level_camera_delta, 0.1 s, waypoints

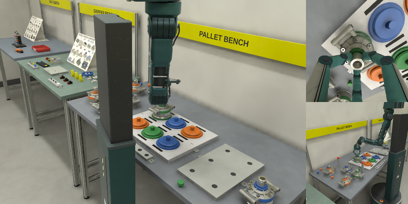R 69 665 1488, 3 100 0, -50 1 -87, 28, tips 0 -22 152, 20 12 153, -19 11 153. Base. Camera 764, 1 41 91, 100 -2 0

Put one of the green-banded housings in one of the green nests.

R500500500500500500502t500499500i500501500m499501499 B500500500
